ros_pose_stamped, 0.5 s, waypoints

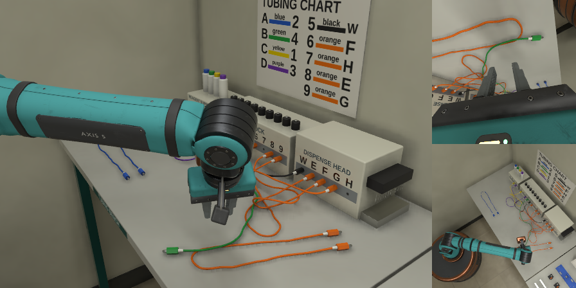R 607 -589 964, 25 38 -89, -84 54 -1, 32. Camera 196 -1045 1384, 61 68 -42, 73 -68 -3
pose: {position: {x: 0.6069, y: -0.5887, z: 0.9645}, orientation: {x: -0.469, y: 0.852, z: 0.109, w: 0.205}}
gripper: {position: 0.0324}

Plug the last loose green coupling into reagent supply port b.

pose: {position: {x: 0.5649, y: -0.5399, z: 0.9561}, orientation: {x: -0.779, y: 0.607, z: 0.122, w: 0.099}}
